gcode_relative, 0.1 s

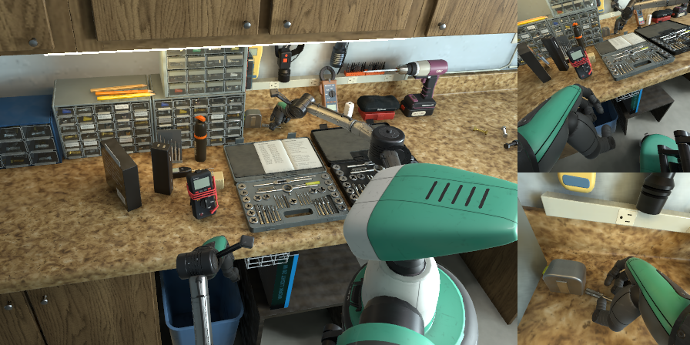R 507 -761 12, 44 9 -89, 20 -98 0, 13, tips 18 27 106, 17 67 107, 6 44 74, -10 40 66, -21 39 60. L 398 -3 142, -40 -23 -89, -51 86 0, 12, tips 18 -28 106, 17 -66 108, 6 -44 74, -10 -40 66, -21 -39 59. Base. Camera 210 688 1070, 16 -73 -66, -96 -28 8

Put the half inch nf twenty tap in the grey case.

T1 G91 G1 X-0.2 Y0.4 Z-2.4 A0.0 B0.0 C0.0 S13.3
T2 G91 G1 X0.0 Y0.0 Z0.0 A0.0 B0.0 C0.0 S12.2
